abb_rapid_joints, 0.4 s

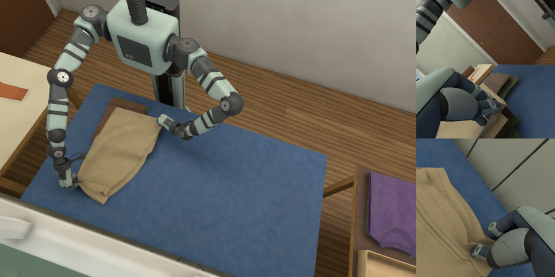R joints 85 3 45 36 20 -17 -44, 679 -68 30, -10 12 -99, 95 30 -6, 0, tips 12 32 104, 18 43 106, 3 43 106, -11 39 102. L joints 100 61 22 120 -3 -38 -138, 244 147 62, -19 -48 -86, 13 85 -50, 0, tips 16 -39 105, 15 -49 107, 4 -35 103, -9 -35 101. Torso joints 771. Base. Camera 753 515 1175, -42 -9 -91, -37 93 7
T_ROB_R: MoveAbsJ [84.6,2.6,44.7,36.0,19.8,-16.8,-44.0], vmax, fine, tool0;
T_ROB_R: g_MoveTo 0.0;
T_ROB_R: Set_thumb [12.4,31.6,104.3];
T_ROB_R: Set_index [18.2,43.0,105.8];
T_ROB_R: Set_middle [3.3,43.0,106.4];
T_ROB_R: Set_ring [-10.8,38.5,101.9];
T_ROB_L: MoveAbsJ [100.2,61.0,21.6,119.9,-2.9,-37.9,-137.7], vmax, fine, tool0;
T_ROB_L: g_MoveTo 0.0;
T_ROB_L: Set_thumb [16.4,-38.6,104.9];
T_ROB_L: Set_index [15.2,-48.6,106.9];
T_ROB_L: Set_middle [4.1,-35.0,102.6];
T_ROB_L: Set_ring [-9.4,-35.0,100.8];
Set_torso [771.0];
Set_base [0.0,0.0,0.0];

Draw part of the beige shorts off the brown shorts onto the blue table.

T_ROB_R: MoveAbsJ [84.6,2.7,44.7,36.1,19.7,-16.8,-44.1], vmax, fine, tool0;
T_ROB_R: Set_thumb [18.5,70.9,79.6];
T_ROB_R: Set_index [14.2,16.5,89.9];
T_ROB_R: Set_middle [4.1,29.3,97.7];
T_ROB_R: Set_ring [-10.7,38.2,101.7];
T_ROB_L: MoveAbsJ [99.8,60.5,21.6,118.3,-3.2,-39.2,-137.8], vmax, fine, tool0;
T_ROB_L: Set_thumb [14.9,-57.7,96.5];
T_ROB_L: Set_index [16.4,-28.2,100.4];
T_ROB_L: Set_middle [4.2,-34.4,102.2];
T_ROB_L: Set_ring [-9.4,-34.7,100.4];
Set_base [0.2,0.0,0.0];
